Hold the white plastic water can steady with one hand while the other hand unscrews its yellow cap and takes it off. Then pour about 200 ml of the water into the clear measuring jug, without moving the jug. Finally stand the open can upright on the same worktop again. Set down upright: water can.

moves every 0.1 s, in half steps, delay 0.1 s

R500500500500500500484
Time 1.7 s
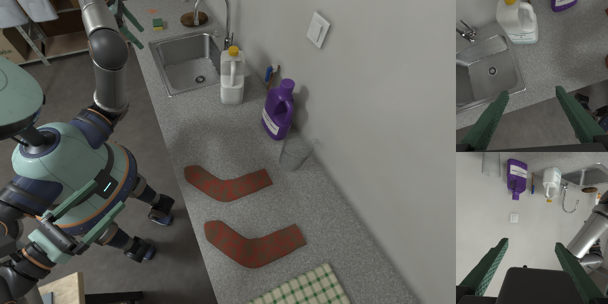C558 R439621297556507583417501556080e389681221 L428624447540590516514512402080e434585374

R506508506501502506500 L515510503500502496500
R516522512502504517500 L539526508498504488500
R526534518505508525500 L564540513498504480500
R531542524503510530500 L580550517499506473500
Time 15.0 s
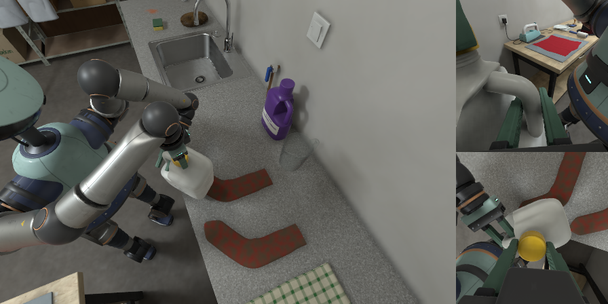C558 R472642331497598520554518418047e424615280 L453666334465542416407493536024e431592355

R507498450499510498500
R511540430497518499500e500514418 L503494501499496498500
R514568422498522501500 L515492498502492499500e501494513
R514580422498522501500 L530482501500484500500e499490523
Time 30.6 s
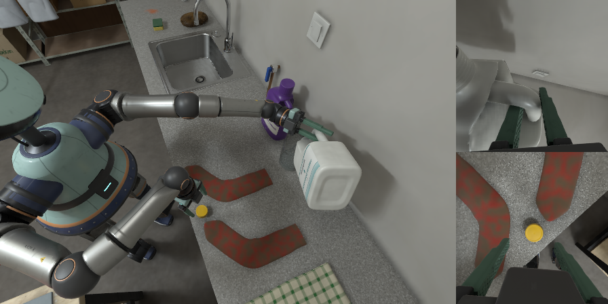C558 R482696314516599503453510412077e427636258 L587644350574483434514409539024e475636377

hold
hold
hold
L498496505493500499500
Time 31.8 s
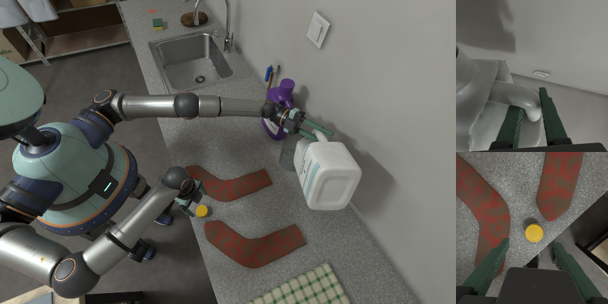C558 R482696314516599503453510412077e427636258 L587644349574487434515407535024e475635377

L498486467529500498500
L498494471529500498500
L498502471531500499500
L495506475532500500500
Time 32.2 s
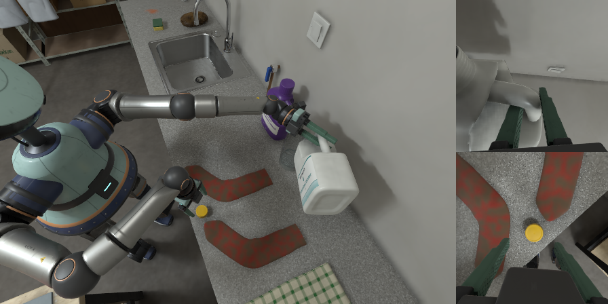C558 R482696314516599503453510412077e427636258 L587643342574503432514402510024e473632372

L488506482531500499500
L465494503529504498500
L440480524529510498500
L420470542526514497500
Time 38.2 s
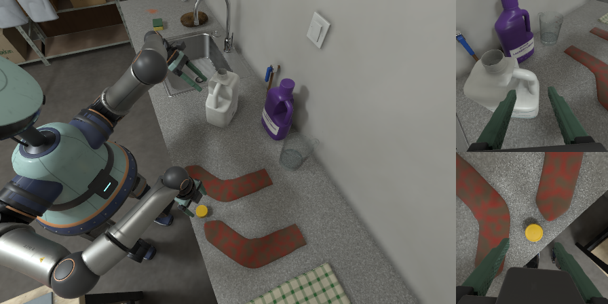C558 R482696314516599503453510412077e427636258 L483663430572566479473498404054e455599377

L473466508
L486480503
L497494502
hold
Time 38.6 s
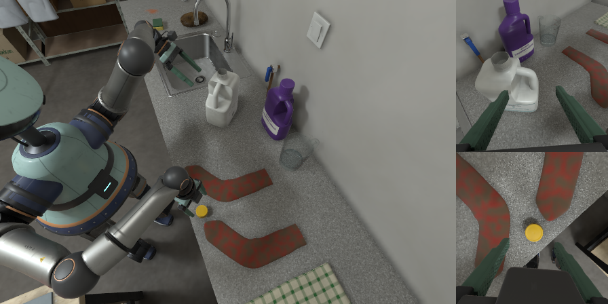C558 R482696314516599503453510412077e427636258 L476655432572566479473498404080e447593378

L500500500
hold
hold
hold
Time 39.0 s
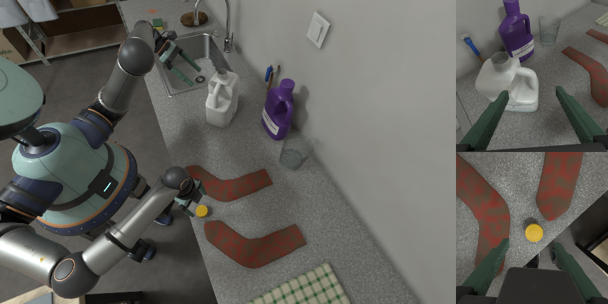C558 R482696314516599503453510412077e427636258 L476655432572566479473498404080e447593378

hold
hold
hold
hold
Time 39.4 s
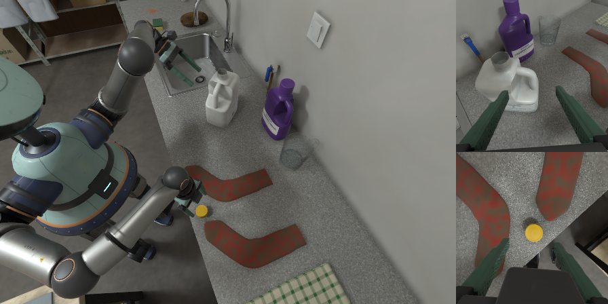C558 R482696314516599503453510412077e427636258 L476655432572566479473498404080e447593378

hold
hold
hold
hold
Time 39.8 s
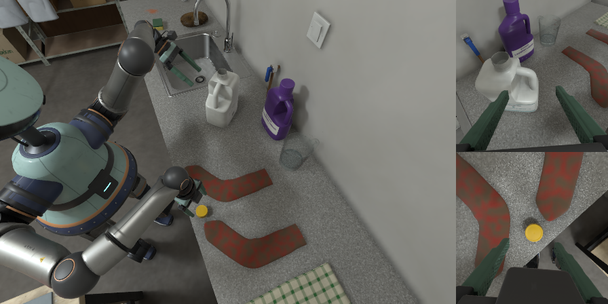C558 R482696314516599503453510412077e427636258 L476655432572566479473498404080e447593378

hold
hold
hold
hold
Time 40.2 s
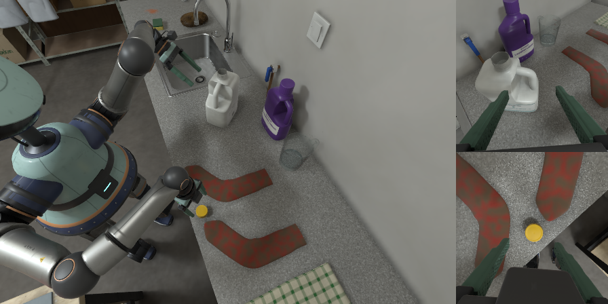C558 R482696314516599503453510412077e427636258 L476655432572566479473498404080e447593378

done
